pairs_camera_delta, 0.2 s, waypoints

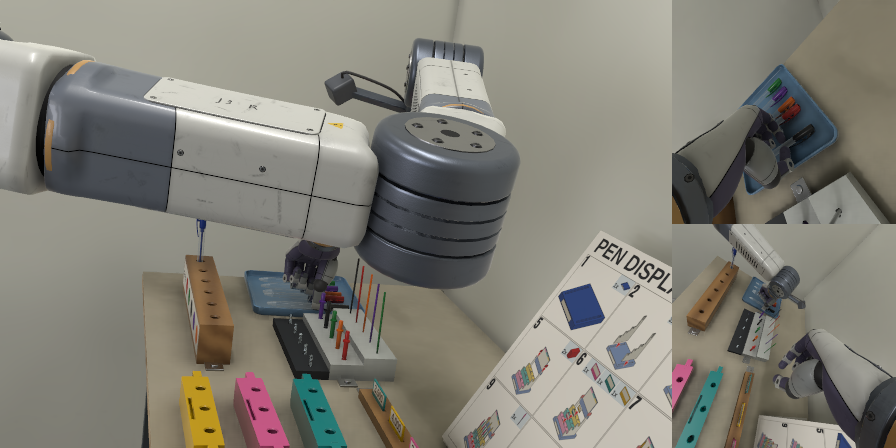R 71 15 1014, -13 96 23, 4 -23 97, 3, tips 15 34 124, 16 60 125, 6 44 74, -10 40 66, -21 39 60. L -39 138 1395, -19 97 12, 15 15 -98, 0, tips 18 -36 106, 19 -56 107, 6 -43 71, -10 -40 63, -21 -39 57. Camera 1245, 13 -96 -23

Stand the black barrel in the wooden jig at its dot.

R: position x=+1 y=+0 z=+0 rotation rx=+0.1 ry=+0.6 rz=+0.1 grip=+1 thumb thumb_x=+0 thumb_y=-1 thumb_z=-1 index index_x=+0 index_y=+1 index_z=+0 middle middle_x=+0 middle_y=+0 middle_z=+0 ring ring_x=+0 ring_y=+0 ring_z=+0 little little_x=+0 little_y=+0 little_z=+0 | L: position x=+1 y=-10 z=-2 rotation rx=+0.0 ry=-0.5 rz=-0.1 thumb thumb_x=+1 thumb_y=-6 thumb_z=-2 index index_x=+1 index_y=+5 index_z=-2 middle middle_x=+0 middle_y=+0 middle_z=-2 ring ring_x=+0 ring_y=+0 ring_z=-2 little little_x=+1 little_y=-1 little_z=-1
